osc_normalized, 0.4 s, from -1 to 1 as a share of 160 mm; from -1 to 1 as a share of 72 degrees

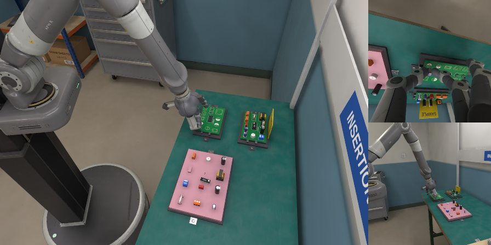R 624 27 60, 33 4 -94, 16 98 10, 5, tips 0 -15 176, 30 95 176, 0 14 178, -30 95 176. Camera 539 -675 811, 2 69 -73, 100 -8 -4

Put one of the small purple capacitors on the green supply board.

[0.000, -0.001, -0.015, -0.003, 0.002, 0.008, 1.00, 0.000, 0.000, 0.000, 0.000, 0.000, 0.000, 0.000, 0.000, 0.000, 0.000, 0.000, 0.000]
